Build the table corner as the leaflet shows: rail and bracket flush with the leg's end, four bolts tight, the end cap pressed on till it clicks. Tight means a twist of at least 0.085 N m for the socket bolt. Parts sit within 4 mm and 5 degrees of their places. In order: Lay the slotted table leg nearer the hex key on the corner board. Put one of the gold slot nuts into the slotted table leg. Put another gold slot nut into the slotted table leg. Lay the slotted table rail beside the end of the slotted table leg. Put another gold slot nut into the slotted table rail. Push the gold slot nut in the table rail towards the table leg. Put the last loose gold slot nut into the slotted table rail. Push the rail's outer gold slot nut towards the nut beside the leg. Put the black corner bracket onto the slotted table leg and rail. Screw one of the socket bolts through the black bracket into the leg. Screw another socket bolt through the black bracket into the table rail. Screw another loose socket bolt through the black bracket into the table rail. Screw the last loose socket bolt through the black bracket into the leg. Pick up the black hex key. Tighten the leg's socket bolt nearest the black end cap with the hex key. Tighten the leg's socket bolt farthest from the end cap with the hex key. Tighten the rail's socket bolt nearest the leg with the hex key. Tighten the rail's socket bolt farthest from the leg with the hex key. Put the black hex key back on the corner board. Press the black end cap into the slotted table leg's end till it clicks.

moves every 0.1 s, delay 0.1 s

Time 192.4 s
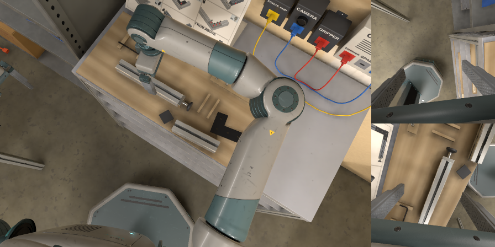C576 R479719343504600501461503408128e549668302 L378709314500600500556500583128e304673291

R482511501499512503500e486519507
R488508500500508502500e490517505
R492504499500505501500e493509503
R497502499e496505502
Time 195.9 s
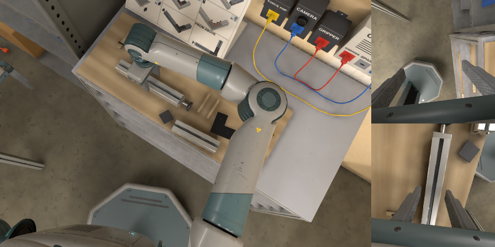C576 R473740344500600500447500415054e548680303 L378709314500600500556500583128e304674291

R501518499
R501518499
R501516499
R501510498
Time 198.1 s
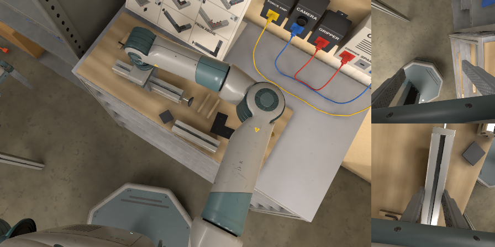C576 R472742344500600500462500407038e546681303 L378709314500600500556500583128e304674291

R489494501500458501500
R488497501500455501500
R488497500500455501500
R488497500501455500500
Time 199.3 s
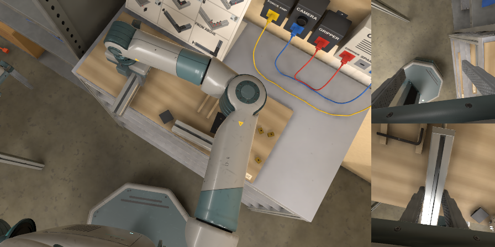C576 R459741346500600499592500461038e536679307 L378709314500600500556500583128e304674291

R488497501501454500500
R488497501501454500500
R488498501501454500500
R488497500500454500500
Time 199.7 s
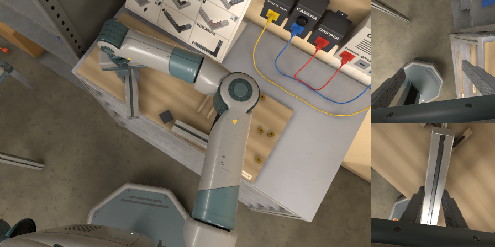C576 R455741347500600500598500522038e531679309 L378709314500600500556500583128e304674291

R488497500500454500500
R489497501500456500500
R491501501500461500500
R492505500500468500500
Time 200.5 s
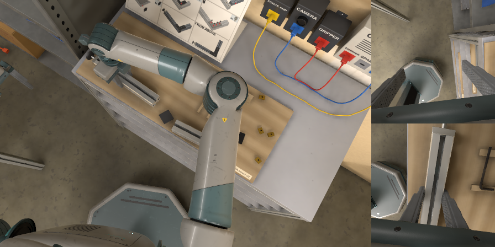C576 R449747347501600500558499581038e525681310 L378709314500600500556500583128e304674291

hold
hold
hold
R501500498499499500516
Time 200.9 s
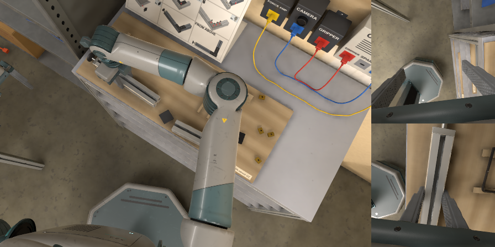C576 R449748348501600500558499581038e525682310 L378709314500600500556500583128e304674291

hold
hold
R501500499500500500500
R501496499
R501490499
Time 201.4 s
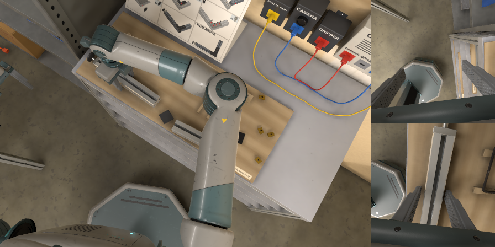C576 R449748347501600499557500582054e525682310 L378709314500600500556500583128e304674291

R500482499
R500477499
R503476498
R507478496500501500500
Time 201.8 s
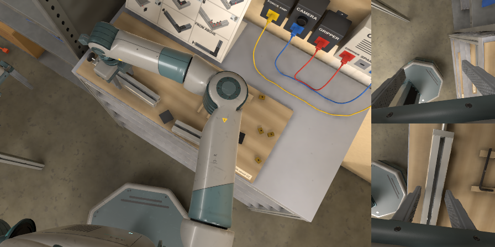C576 R449742347501600500558500582054e525678310 L378709314500600500556500583128e304674291

R517484493501503501500
R530490489501505501500
R545496484501507502500
R556498480501508502500
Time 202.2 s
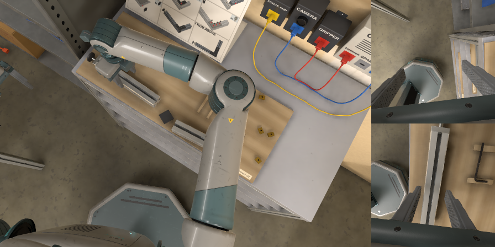C576 R455737345500600501560499580054e535677307 L378709314500600500556500583128e304674291

R563499478501509502500
R565499476501510502500
R565499476501510502500
R565499476501510502500
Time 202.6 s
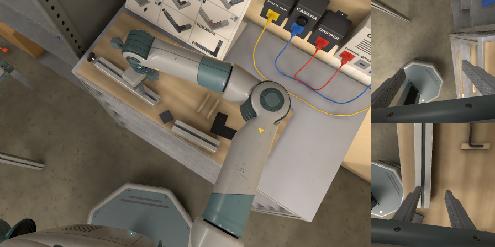C576 R476737338497600503569500573054e557678298 L378709314500600500556500583128e304674291

R565499477501510502500
R566500477502510502500
R566500476502510501473
R566500476502510501500
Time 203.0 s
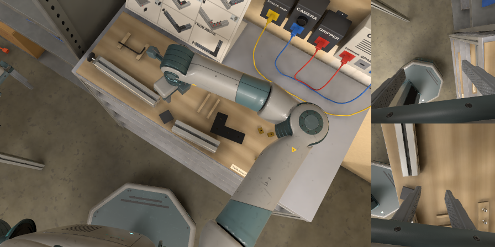C576 R498737330495600506577500564054e578680283 L378709314500600500556500583128e304674290

R565499476501510501500e548499449
R565499477501510502500e547497444
R565499476502510502500e543498441
R565499476502510501500
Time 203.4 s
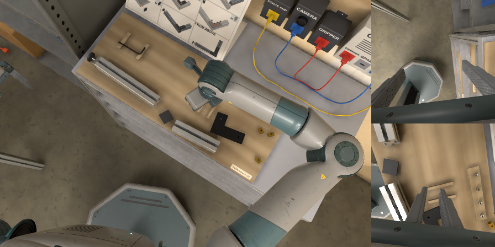C576 R520737322494599509584500554027e595679264 L378709314500600500556500583128e304674291

R564499476502510501500
R564499477502510501500
R564500477502510501500
R563500478502510501500
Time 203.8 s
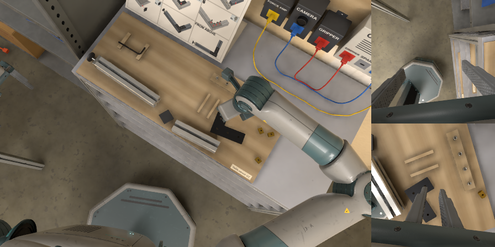C576 R542737314493599512590500544027e606680242 L379709313500600500556500583128e304674291

R556504480502508501500
R546512483502507500500
R531518488
R517520493501503499500
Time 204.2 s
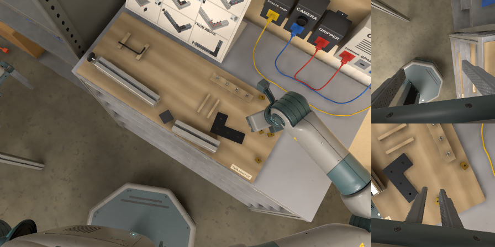C576 R561740307494599516594501535027e611681224 L379709313500600500556500583128e304674291

R506516497
hold
R500503499500500500500
hold
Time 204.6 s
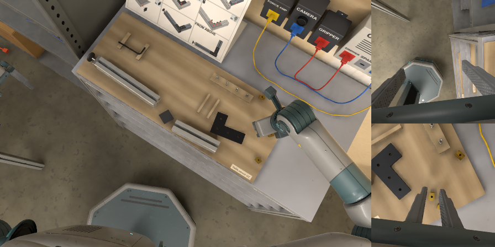C576 R563745306494599516594500534027e611682223 L379709314500600500556500583128e304674291

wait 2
R499499499
hold
R498499499
R497499500
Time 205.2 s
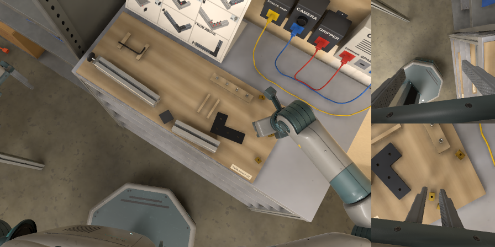C576 R563745306494599516594500534027e611682223 L379709314500600500556500583128e304674291

hold
hold
R500499499
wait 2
R500504499e500498501
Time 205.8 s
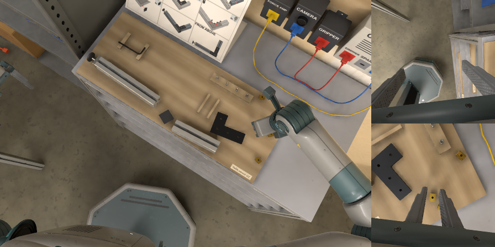C576 R563745307494599516594500534027e611682223 L379709313500600500556500583128e304674291

R500509499
R500513499
R500513499
R500509499
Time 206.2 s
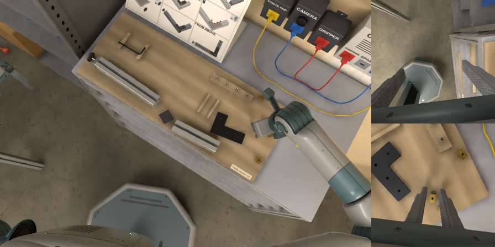C576 R563749307494599516594500534027e611682223 L379709313500600500556500583128e304674291

hold
hold
R500499500500500500473
hold
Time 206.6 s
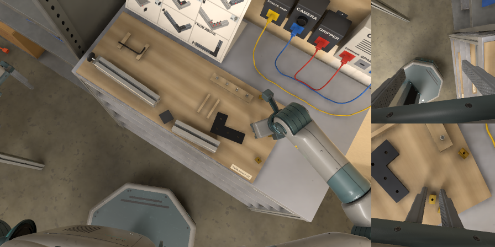C576 R563750306494599516594500534014e611682223 L379709313500600500556500583128e304674291

hold
hold
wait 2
R499492499
R497484499500503500500
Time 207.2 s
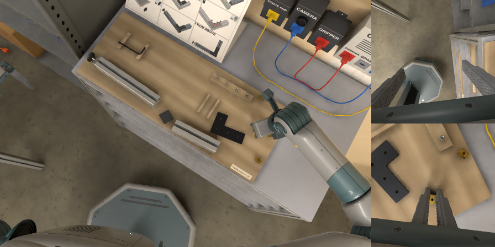C576 R563750307494599516594500534014e611682223 L379709314500600500556500583128e304674291

R488473501500511500500
R477468504498520500500
R463473507497532499500
R454483509496540500500
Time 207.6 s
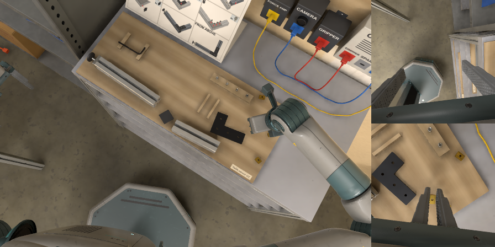C576 R557741308497599515599501514014e610680230 L379709313500600500556500583128e304674291

R448492510496546500500e478498564
R445496510496549501500e473498566
R443498510496550502500e468498567
R441498510496552503500
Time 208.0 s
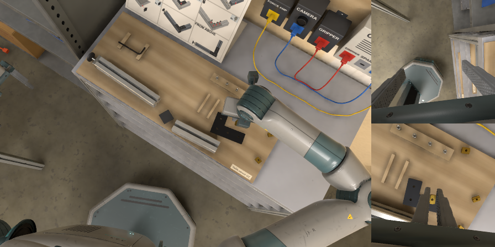C576 R539739312504599510591500459014e602680252 L379709314500600500556500583128e304673291

R440499511496554503500
R439499511497556504500
R437499512497558504500
R434500512498559505500
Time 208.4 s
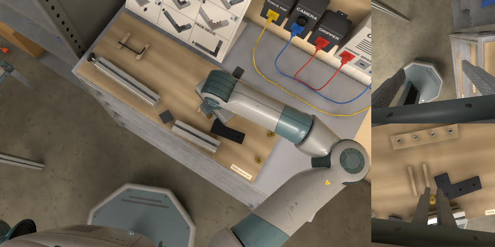C576 R518739316505600503548500412014e588681272 L378709314500600500556500583128e304673291

R433499512499560506500e454501546
R433499512500560506500
R437499511501558506500
R443500510502553505500
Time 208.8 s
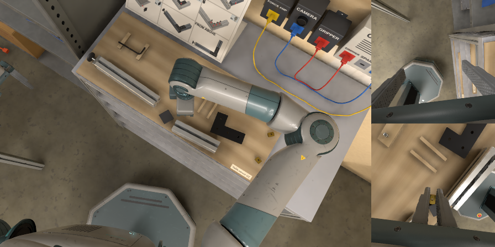C576 R495739321499600500480500402014e573681287 L378709314500600500556500583128e304673291

R456503508502542504500
R471508505502527503500
R485510502501514502500
hold
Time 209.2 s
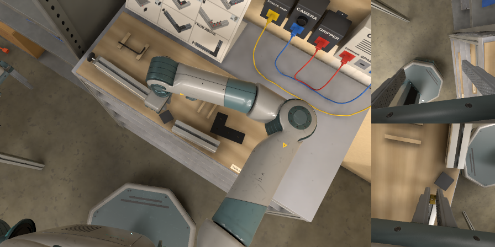C576 R483741324496600502444500417014e565684293 L378709314500600500556500583128e304673291

hold
hold
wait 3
R502499499
R503499499
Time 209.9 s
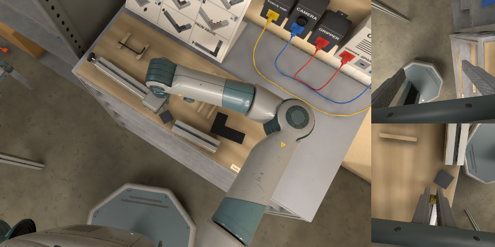C576 R483742324496600503443500418014e565684293 L378709314500600500556500583128e304673291

hold
hold
hold
R499504499500501499500
R498507499
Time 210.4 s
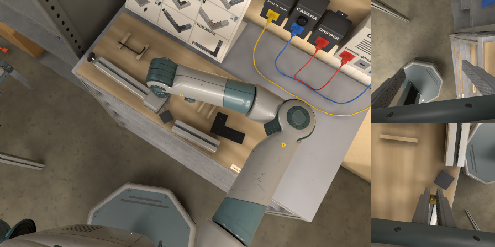C576 R483742324496600503443500418014e565684293 L378709314500600500556500583128e304673291

R497508499
R497505500500501500500
R497503500
R498502500
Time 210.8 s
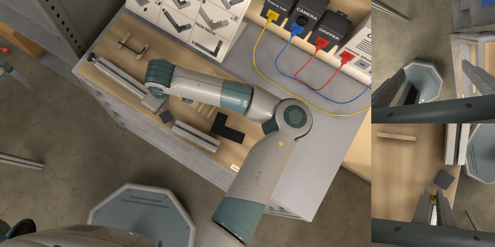C576 R482744324497600502442500418014e564686294 L378709314500600500556500583128e304673291

R499501500500500499500
R500500499499500498500
R500499500495500493500
R499498500492500490500
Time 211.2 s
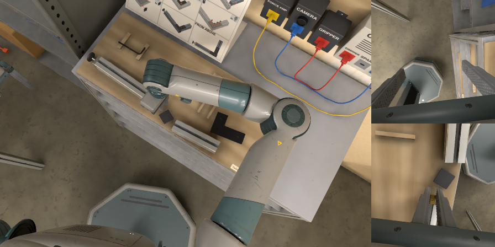C576 R482745324498600502442500419014e561685295 L378709313500600500556500583128e304673291

R498497500492500488500e471485517
R497498501494500490500
R497498502496500493500e479483511
R496499502497500496500
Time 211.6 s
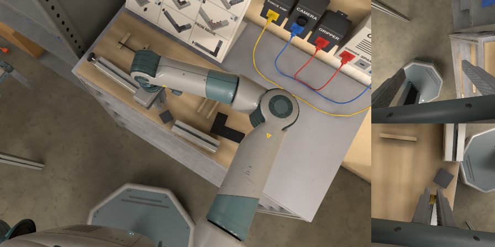C576 R481744325510599493442500419014e554681300 L378709314500600500556500583128e304673291

Re490489505
hold
hold
R501500499500500500500
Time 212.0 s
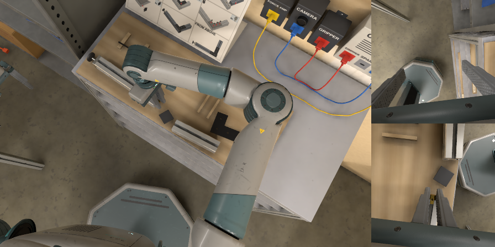C576 R480744325513599490442500419014e550677302 L378709314500600500556500583128e304674291

hold
hold
R501500499500500500516
hold
hold
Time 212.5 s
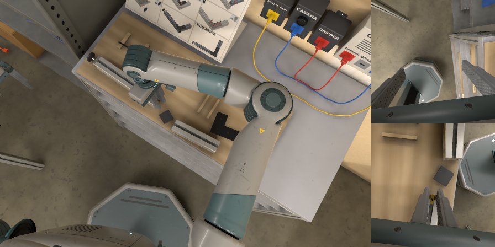C576 R480744326513599490442500419030e550677302 L378709314500600500556500583128e304674291

hold
R501499498502500500500
R501498497505500500500
R503499496511499500500
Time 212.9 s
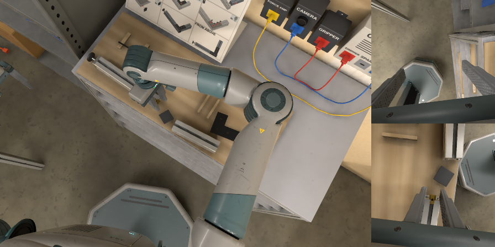C576 R480744325513599492442501419030e551677301 L378709314500600500556500583128e304674291

R504499495517499499500
R505500493521499498500
R504500493523498497500
R502500493522498495500
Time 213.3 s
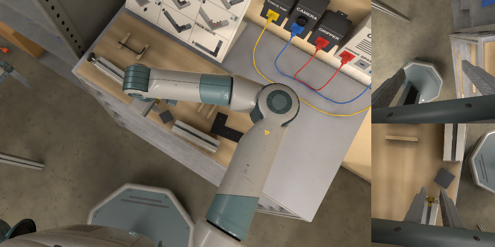C576 R481744324516598514443521420030e554675300 L378709313500600500556500583128e304674291

R500500493521499492500e482483507
R498500493520500489500e468472513 Le500500500
R497500494518500488500e460465514
R496499496514500491500e463472512
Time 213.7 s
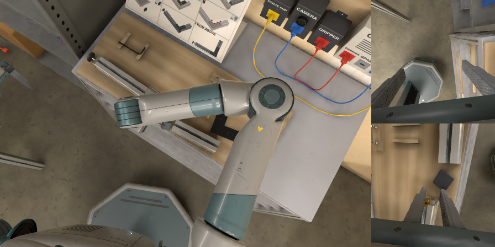C576 R481744322526589537448546428030e546668303 L378709314500600500556500583128e304673291

R497500498508500494500
R496499500
R495499503
R494498504
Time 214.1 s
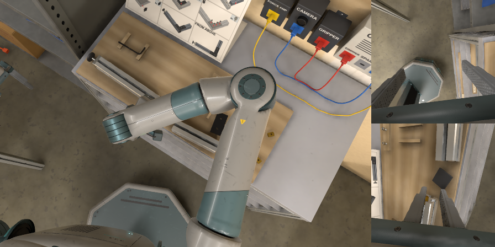C576 R479744322531585543451553431030e538664306 L378709314500600500556500583128e304673291

R493498504
R495498502
R497499501
hold
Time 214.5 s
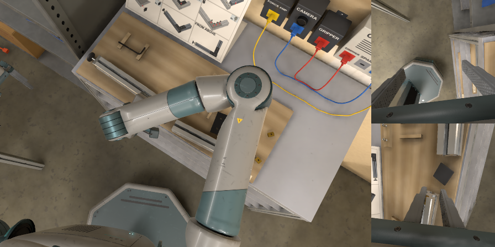C576 R477744323531585543451553431030e537664306 L378709314500600500556500583128e304673290

hold
hold
R497499502
R492499505
R486499509
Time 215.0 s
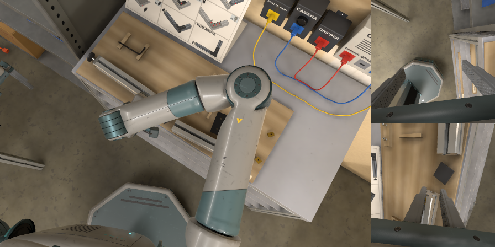C576 R476744324531585543451553431030e536664306 L378709314500600500556500583128e304673290

R482499511
R482499512
R484499510
R489499507
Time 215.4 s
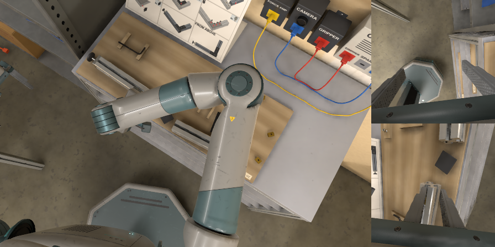C576 R470744328531585543451553431030e530664308 L378709314500600500556500583128e304673290

R493499504
hold
hold
hold
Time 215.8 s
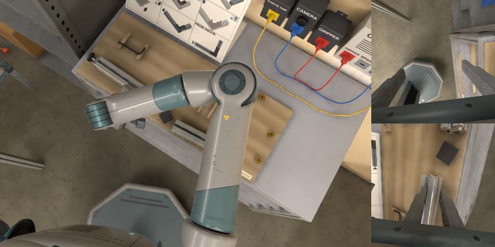C576 R468744330531585543451553431030e528664308 L378709314500600500556500583128e304673291

R501495498
R502489498
R503484498
R505482497
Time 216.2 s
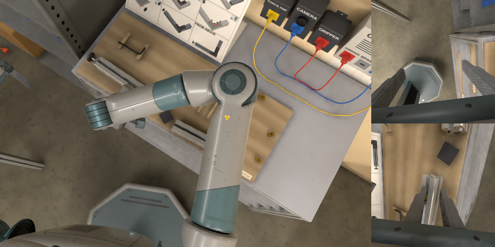C576 R468741330531585543451553431030e529663308 L378709314500600500556500583128e304673291

R513483493498501501500
R523485486496503501500
R538490478494504502500e540491487
R551494471492505503500
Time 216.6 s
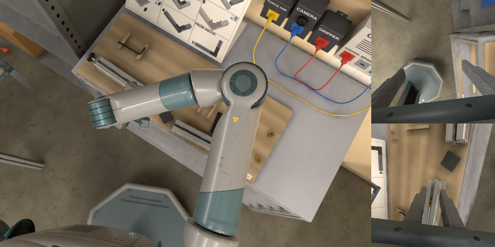C576 R474737326531587539448550430030e536659306 L378709314500600500556500583128e304673291

R560498467490506504500
R563499464489506504500
R564500464489506504500
R564499463490506504497e567504458
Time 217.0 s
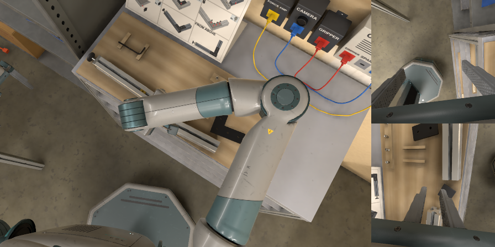C576 R492736316529591529443541429030e553659299 L378709314500600500556500583128e304673291

R564499463490507504500e567504452
R564499463489507504500e566504446
R564500463489507504500e565506440
R564500464489506504500e561507435
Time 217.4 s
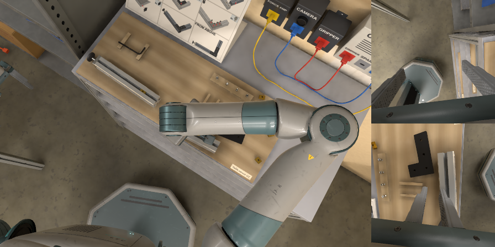C576 R516736302525596514434527430027e582660277 L378709314500600500556500583128e303673290

R564500464490506505500
R564499464490506505500
R564499463490507505500
R563499463490507505500
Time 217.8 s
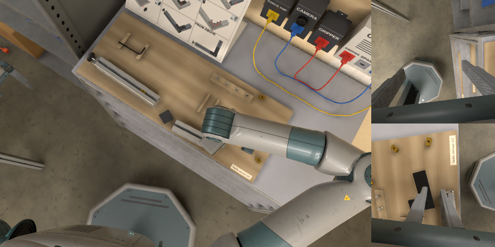C576 R536736291520598503429516431027e597663258 L378709314500600500556500583128e304673290

R561501465490506505500
R557503467491506504500e524513431
R547512472493505503500e515511446
R535520479495504502500e509512462
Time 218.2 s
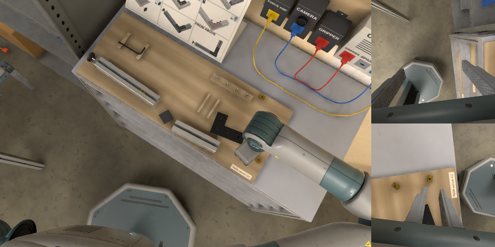C576 R558737278512599490423503436027e610669226 L379709313500600500556500583128e304673290

R521523488497502501500
R510521494
R503513498
hold
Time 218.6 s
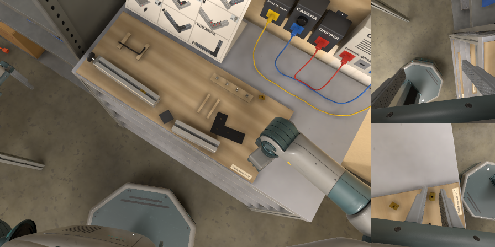C576 R563745275511599487422500438027e611673220 L379709314500600500556500583128e304673291

hold
R499499499500500500500
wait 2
R500504499
R499509499
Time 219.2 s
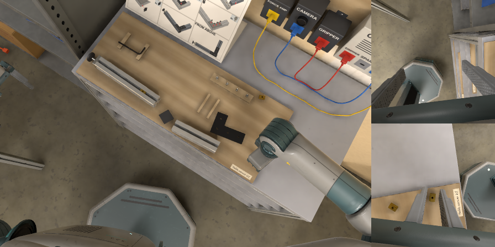C576 R563745275511598487422500438027e611673220 L379709314500600500556500583128e304673291

R499513499500499500500
R499513499
R499509499
hold
